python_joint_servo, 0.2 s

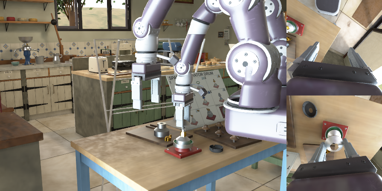R joints -9 20 45 95 1 21 6, 396 -133 969, -1 0 -100, -6 100 0, 57. L joints -4 13 11 120 0 36 4, 381 164 1111, 0 0 -100, 0 100 0, 94. Torso joints 826. Base. Camera -114 940 1315, 54 -82 -20, -84 -55 -1
right.servo_j([-0.162, 0.354, 0.780, 1.650, 0.009, 0.364, 0.097])
right.gripper.move(0.057)
left.servo_j([-0.078, 0.234, 0.190, 2.094, 0.001, 0.624, 0.077])
left.gripper.move(0.094)
torso.move(0.826)
base.move(0.000, 0.000, 0.000)

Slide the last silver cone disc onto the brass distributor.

right.servo_j([-0.159, 0.391, 0.792, 1.628, 0.009, 0.337, 0.094])
right.gripper.move(0.047)
left.servo_j([-0.079, 0.236, 0.189, 2.091, 0.001, 0.625, 0.077])
